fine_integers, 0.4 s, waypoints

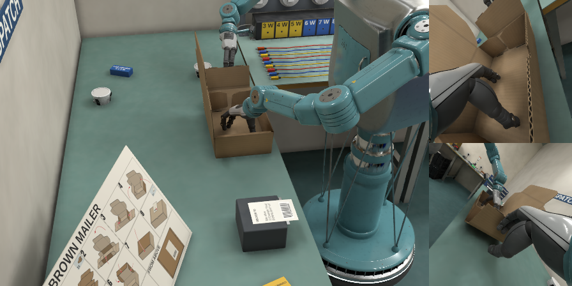R 430 -314 855, 14 37 -92, 34 85 40, 42, tips 15 18 124, 21 75 125, 4 75 125. L 479 -38 775, 2 -2 -100, -47 88 -3, 96, tips 15 11 122, 21 -106 124, 4 -107 125. Base. Camera 915 1273 1753, -21 -78 -59, -96 27 -1
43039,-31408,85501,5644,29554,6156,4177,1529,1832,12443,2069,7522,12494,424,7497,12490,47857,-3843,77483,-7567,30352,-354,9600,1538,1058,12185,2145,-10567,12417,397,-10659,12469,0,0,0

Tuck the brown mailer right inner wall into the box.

44150,-25158,85494,4553,28680,9355,4212,1543,1798,12447,2065,7463,12514,416,7566,12559,47599,-3384,76082,-7666,30463,6,8657,1620,766,12307,2136,-10580,12464,397,-9859,12769,0,10,5
